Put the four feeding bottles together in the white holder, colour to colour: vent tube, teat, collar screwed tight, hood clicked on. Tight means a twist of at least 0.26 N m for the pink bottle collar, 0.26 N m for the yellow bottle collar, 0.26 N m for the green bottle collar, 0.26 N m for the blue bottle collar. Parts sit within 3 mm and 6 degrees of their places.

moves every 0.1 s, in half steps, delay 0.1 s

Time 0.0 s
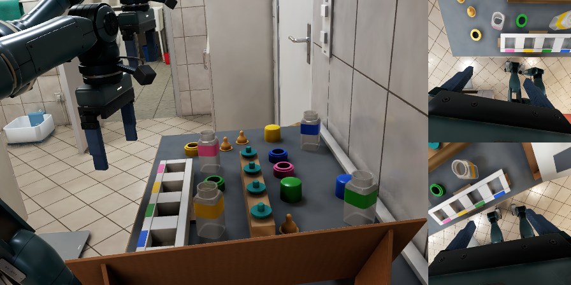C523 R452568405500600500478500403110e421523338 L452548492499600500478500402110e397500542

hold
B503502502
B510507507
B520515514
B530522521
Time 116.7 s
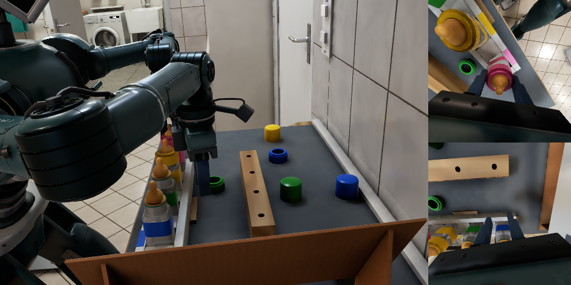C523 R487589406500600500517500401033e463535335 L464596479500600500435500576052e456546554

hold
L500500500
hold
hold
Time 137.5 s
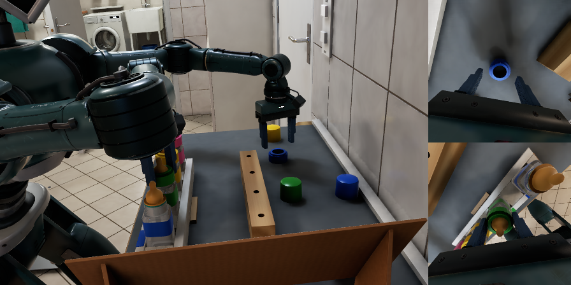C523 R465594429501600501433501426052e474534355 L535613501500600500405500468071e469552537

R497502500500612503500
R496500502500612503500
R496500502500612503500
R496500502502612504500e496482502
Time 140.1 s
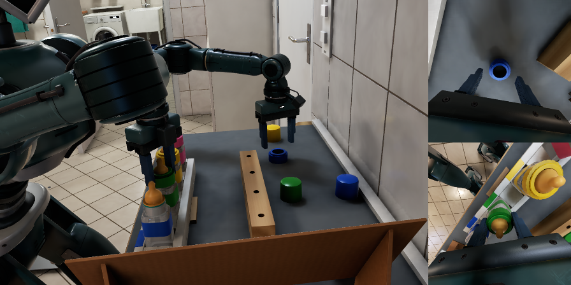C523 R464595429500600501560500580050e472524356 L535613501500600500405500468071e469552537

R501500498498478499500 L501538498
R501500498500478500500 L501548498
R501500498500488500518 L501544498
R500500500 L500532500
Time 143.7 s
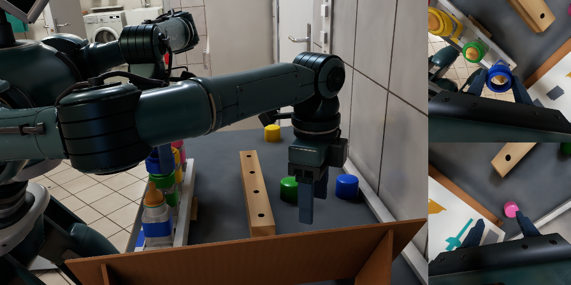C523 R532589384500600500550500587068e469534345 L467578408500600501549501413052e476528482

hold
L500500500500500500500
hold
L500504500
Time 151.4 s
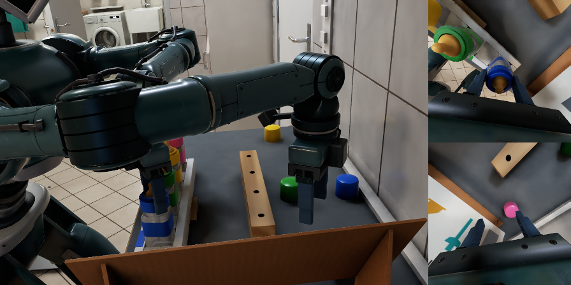C523 R532589384500600500549500587068e468533345 L464595405500600500527500404052e476538479

L500502500500614500492
L500502500500614500500e500504500
L499502502500614500500
L499502502500614500500
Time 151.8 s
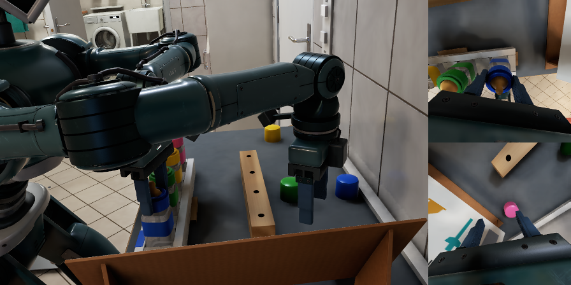C523 R532590384500600500549500587068e468533345 L465595404500600500447500415052e477539479

L499502502502614501500
L499502502503614500500
L499502502501614498500e500500497
L500502503501614498500
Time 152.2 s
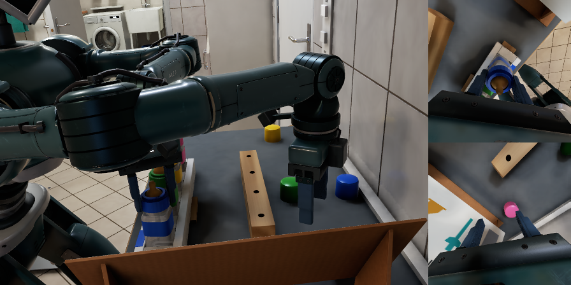C523 R532589384500600500549500587068e468533345 L464595404500600500402500483052e477541479

L502502501503614500500
L502502501503614500500
L502502501501614498500
L503502502501614498500e500500500
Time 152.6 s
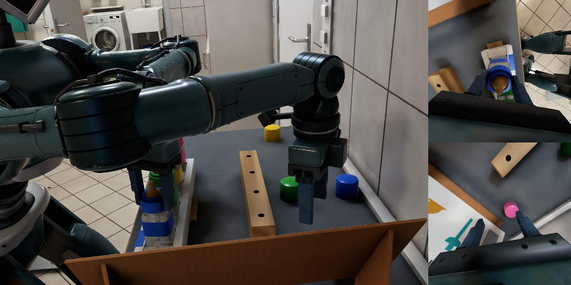C523 R532589384500600500549500587068e468533345 L464595404499600500421500561052e477543479

L503502502501612498500
L503502502501612498500
L503502502501614498500
L503502500501614498500
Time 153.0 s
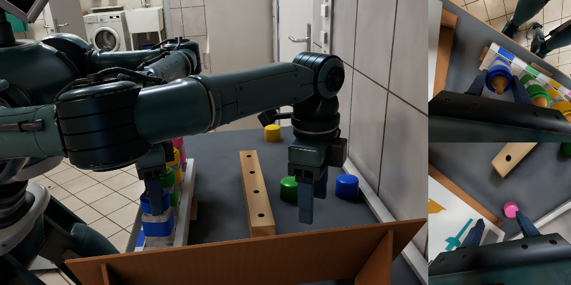C523 R532589384500600500549500587068e468533345 L464595405499600500481500598052e477543479

L503502500500614497500e500500500
L503502500500614497500
L503502500500614497500
L503502500500614497500
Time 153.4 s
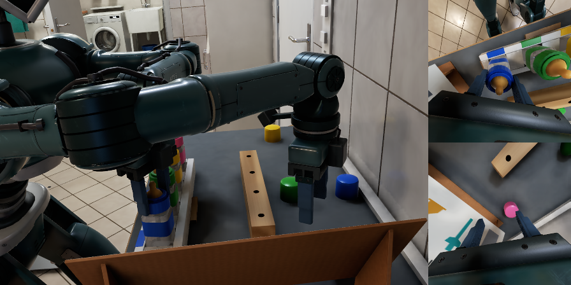C523 R532589384500600500549500587068e469533345 L464596405499600500560500580052e477544479

L503502500498614499500e500498500
L503502500498598499510
L501500498498524499500
L501500498500442500500
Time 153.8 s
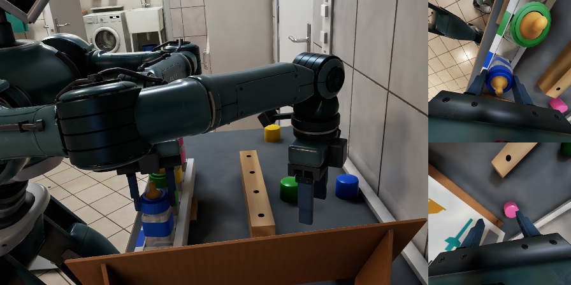C523 R532589384500600500549500587068e468533345 L464596405499600500599500514056e477544479

L500500500500400500500
L500500500500392500500e500496500
L500500500500392500500
L500500500500392500500
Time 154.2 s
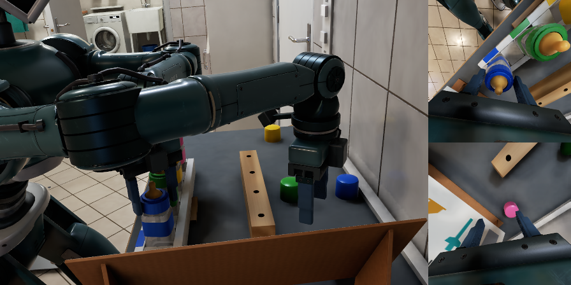C523 R532589384500600500549500587068e468533345 L464596405500600500576500565062e477544479

L498500499500392500500e500494503
L500500500500392500500
L500500500500392500500
L500500500500390500500e498494499
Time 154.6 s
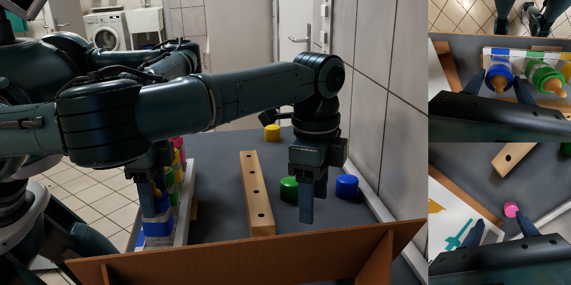C523 R532589384500600500549500587068e469532345 L464596405500600500507500600062e477543479

L500500500500390500500
L500500500500392500500
L500498500499392502500
L500500500499392502500
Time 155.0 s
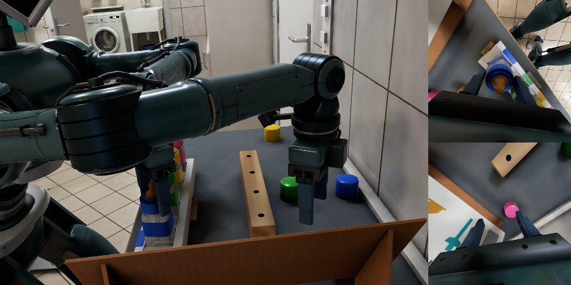C523 R532589384500600500549500587068e468534345 L464596405500600500427500568062e477543479

L500500500500392500500e500490500
L498500499500392500500
L498500499500392500500
L500502500499392502500
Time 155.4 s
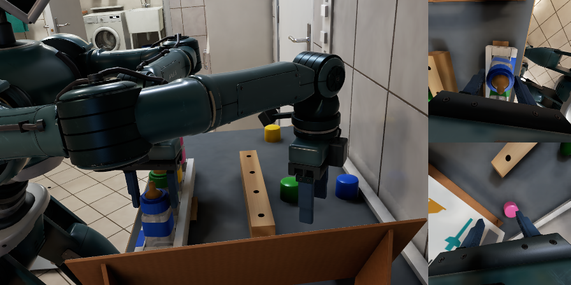C523 R532589384500600500549500587068e469533345 L464596405500600500400500506062e477541479

L500500500500392500500e498490499
L500500500500392500500
L500500500500392500500
L502500501499392502500
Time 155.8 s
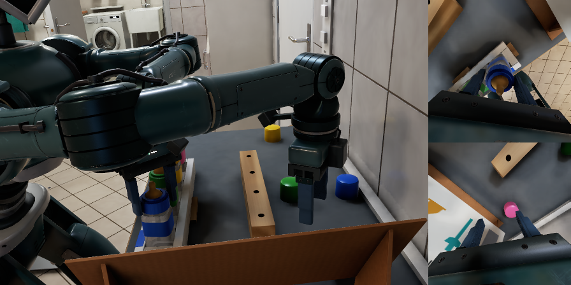C523 R532589384500600500549500587068e468533345 L464596405500600500433500426062e477540479

L500500500499392502500e500492503
L500500500500392500500
L500500500500392500500
L500500500500398500500
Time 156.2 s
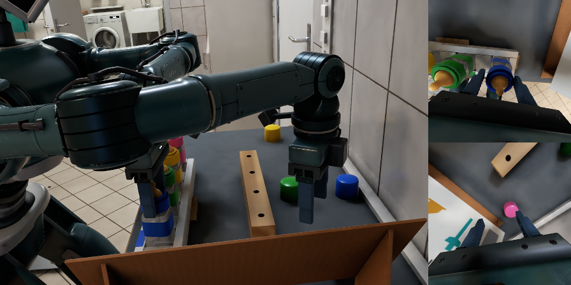C523 R532589384500600500549500587068e469533345 L464596405500600500495500400062e477539479

L500500500500434500500
Le498492499
hold
hold
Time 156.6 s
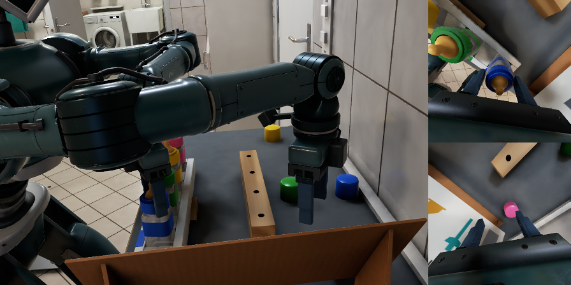C523 R532590384500600500549500587068e468533345 L464596405500600500543500410062e476538478

hold
hold
L500500500500544500485
L500500500500588500500
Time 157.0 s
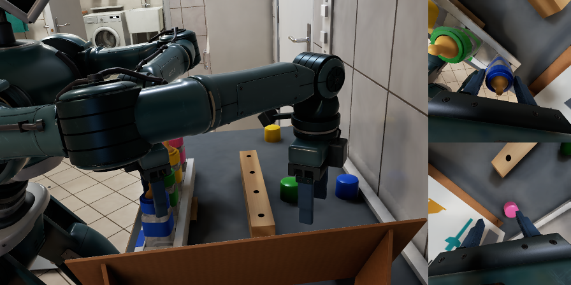C523 R532589384500600500549500587068e468533345 L464596405500600500532500405057e476538479

L500500500500606500500
L500500500500608500500
L500500500500608500500e500502500
L500500500500608500492
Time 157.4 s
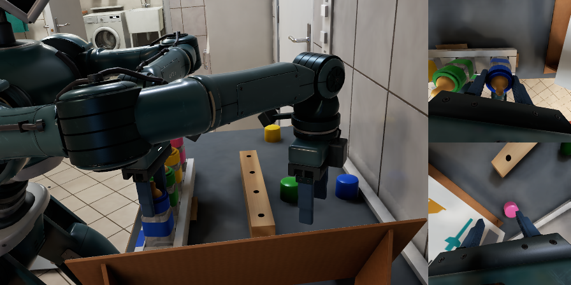C523 R532589384500600500549500587068e468533345 L464596405500600500456500410052e477540479

L500500500500608500500
L500500500500608500500
L502500501501610498504
L502500501501610498500e500500500
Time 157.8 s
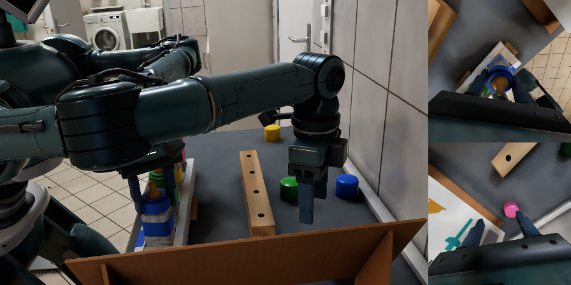C523 R532589384500600500549500587068e468533345 L464596404500600500405500468051e477542479

L502500501501608498500
L502500501501608498500
L502500501501608498500
L502500501501608498500e500500500
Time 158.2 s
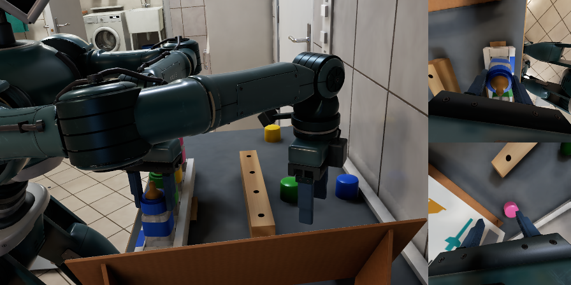C523 R532589384500600500549500587068e468533345 L464596404499600500407499536051e477543479

L502500501501608498500
L502500501500610497500
L502502501500610497500
L502502501501608498500e500500500
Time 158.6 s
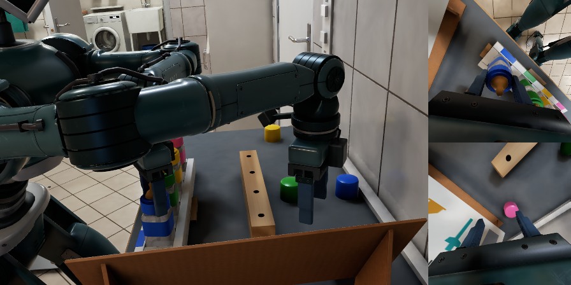C523 R532589384500600500549500587068e468533345 L464596405499600500461500592051e477544479

L502500501501608498500
L502500501500608497500
L502500501500608497500
L503500500501602498500
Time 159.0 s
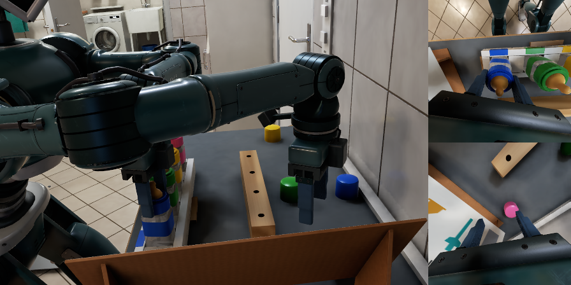C523 R532589384500600500549500587068e469533345 L464596405499600500537500593051e477544479

L503500500501566498500
hold
L502500501498506499500
hold
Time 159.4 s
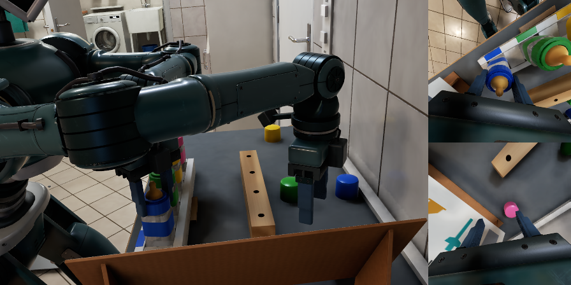C523 R532589384500600500549500587068e469533345 L464597405499600500569500572051e477545479

hold
L501500498501540498490e498492496
L501500498501574498500
L500500500500562497500
